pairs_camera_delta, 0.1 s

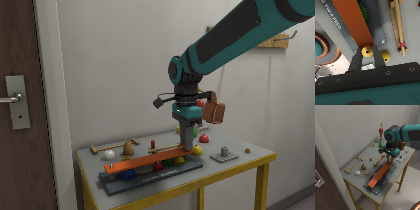R 89 119 627, 3 98 18, -31 -16 94, 26. Camera 289, -2 -98 -17

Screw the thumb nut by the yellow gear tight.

position x=-1 y=+1 z=+0 rotation rx=+1.1 ry=+34.4 rz=+6.6 grip=-26
